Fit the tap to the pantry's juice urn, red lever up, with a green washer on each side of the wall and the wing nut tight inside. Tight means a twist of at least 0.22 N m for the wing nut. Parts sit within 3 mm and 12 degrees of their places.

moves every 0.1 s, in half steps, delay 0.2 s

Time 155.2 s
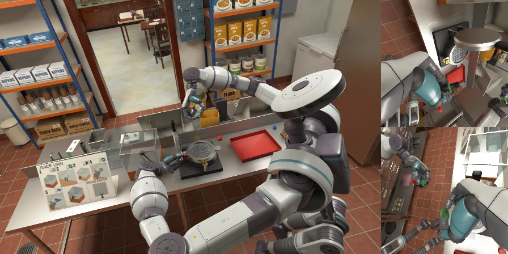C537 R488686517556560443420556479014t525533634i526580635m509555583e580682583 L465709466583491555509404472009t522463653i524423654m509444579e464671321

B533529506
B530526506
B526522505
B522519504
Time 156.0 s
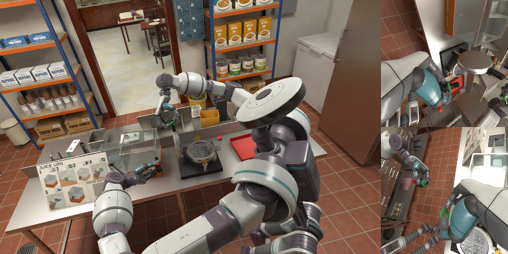C537 R453686506558560445420556477014t525533634i526580635m509555583e543682575 L431710454581491557509404472009t522463653i524423654m509444579e436671310

hold
hold
hold
hold
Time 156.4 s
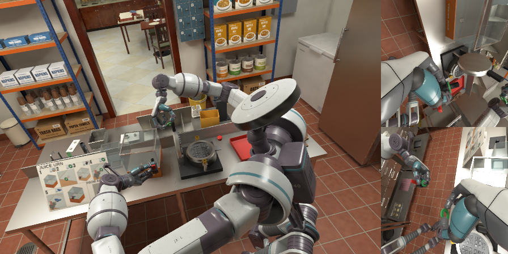C537 R449686505558560445420556476014t525533634i526580635m509555583e539682574 L427709453581491558509404472009t522463653i524423654m509444579e432671308

hold
hold
hold
hold
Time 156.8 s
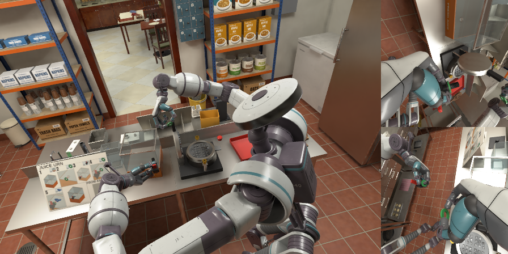C537 R449686505558560445420556476014t525533634i526580635m509555583e539682574 L428709453581492558510404472009t522463653i524423654m509444579e432671309

hold
hold
B501501500
B502502499
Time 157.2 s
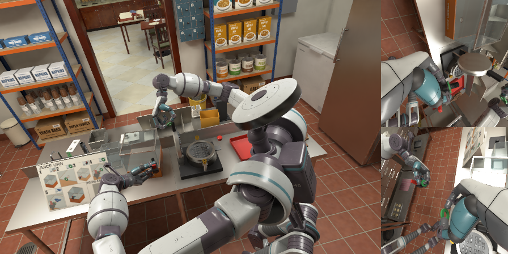C537 R449686505558560445420556476014t525533634i526580635m509555583e539682574 L428709453581491558510404472009t522463653i524423654m509444579e432671308

B504503499
B505504498
B506505498
B507505497
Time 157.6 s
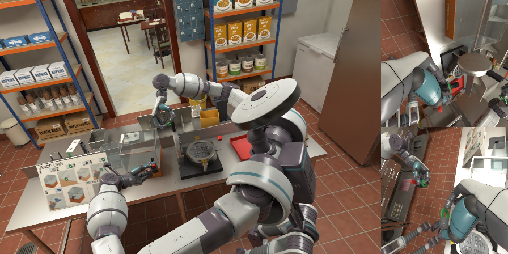C537 R449686505558560445420556477014t525533634i526580635m509555583e539682574 L427709453581492558510404472009t522463653i524423654m509444579e431671309

B507506497
B508506497
B508507497
B509507497
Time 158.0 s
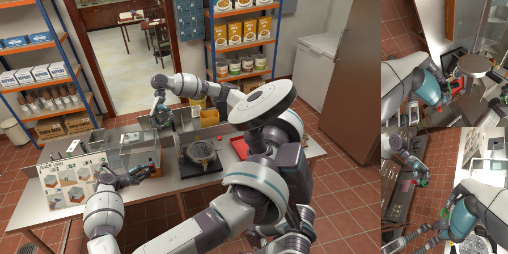C537 R446686505558560444420556477014t525533634i526580635m509555583e536682574 L424709454582491557509404472009t522463653i524423654m509444579e427671309

B509507497
B508506497
B508506497
B507506497
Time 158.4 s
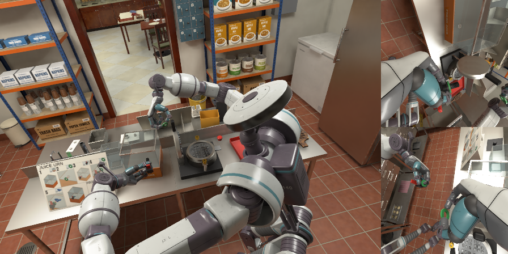C537 R442686505557560444420556478014t525533634i526580635m509555583e533682573 L420709454582491556509404472009t522463653i524423654m509444579e422671309

B506505497
B505504498
B504503498
B503503499
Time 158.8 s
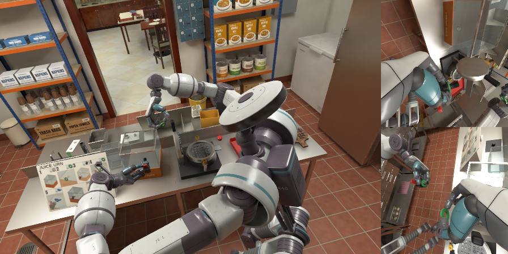C537 R439686506557560443420556478014t525533634i526580635m509555583e531682573 L417709455583491556509404472009t522463653i524423654m509444579e417671310

hold
B502502500
B506505498
B514510495
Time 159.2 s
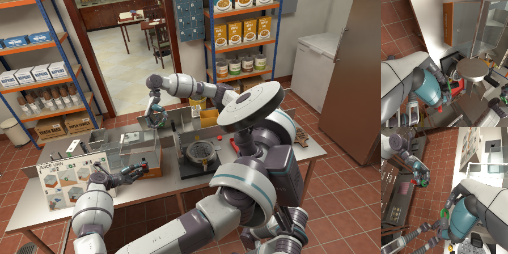C537 R438686506557560443420556479014t525533634i526580635m509555583e530682572 L415709455583491555509404472009t522463653i524423654m509444579e415671310

B522517491
B530523489
B536528487
B541532485
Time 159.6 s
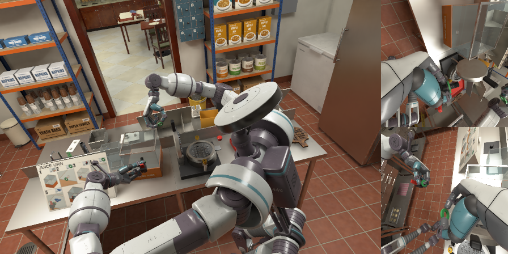C537 R436685506556560443419555480014t525533634i526580635m509555583e526682572 L413709455583492555509404472009t522463653i524423654m509444579e408671311

B544535483
B547537482
B547537482
B546536483
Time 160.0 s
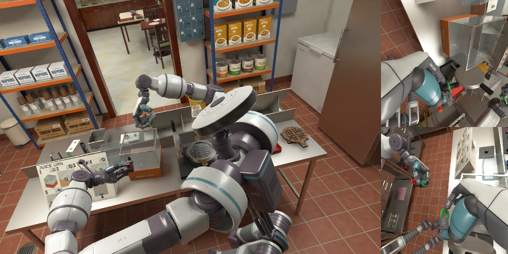C537 R418686509553560440419556483014t525533634i526580635m509555583e513682570 L392709459586492551507404472009t522463653i524423654m509444579e384671314

B544534484
B540530485
B534526487
B527521489
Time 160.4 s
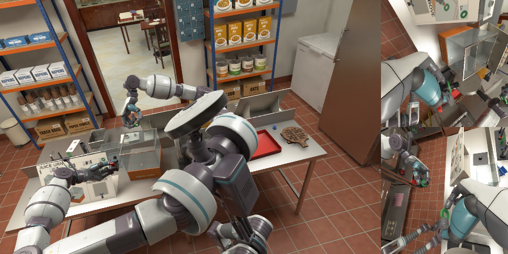C537 R398686512550560438418556487014t525533634i526580635m509555583e497682569 L371710463588491546506404471009t522463653i524423654m509444579e356671319

B520516492
B511509496
hold
hold
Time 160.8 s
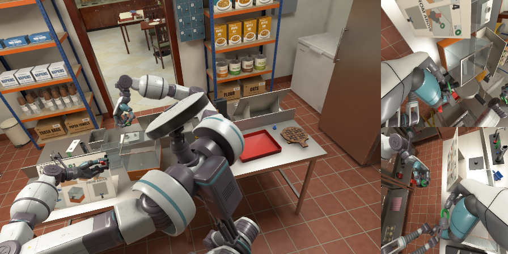C537 R387686515548560436418556490014t525533634i526580635m509555583e488682568 L358710467590491543505404471009t522463653i524423654m509444579e339671324

hold
hold
hold
hold
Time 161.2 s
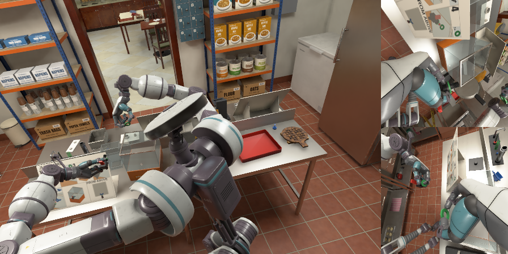C537 R387686515548560436417556490014t525533634i526580635m509555583e487682568 L358709467590492543505404471009t522463653i524423654m509444579e338671324

hold
hold
hold
hold
